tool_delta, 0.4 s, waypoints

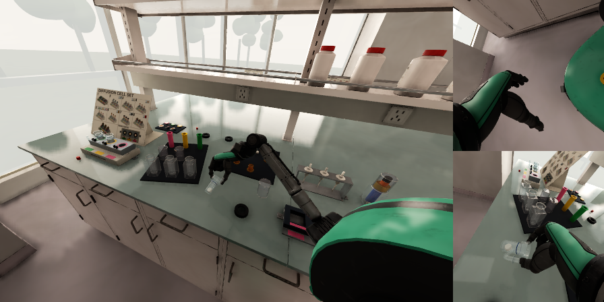R -16 422 450, -21 94 -27, -80 -1 60, 22, tips 14 21 124, 16 70 125, 7 45 63, -10 43 56, -22 42 51. L -312 925 -182, -7 98 -20, 47 -14 -87, 96, tips 15 12 123, 21 -106 124, 4 -106 125, -13 -107 122, -28 -104 102. Base. Head -32 28. Camera 1344, 3 54 84, 100 -5 0

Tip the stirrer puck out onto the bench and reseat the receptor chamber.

R496500504500529501485t502522494i502479494m500500500r500499500l501500500 L500500500 B500500500
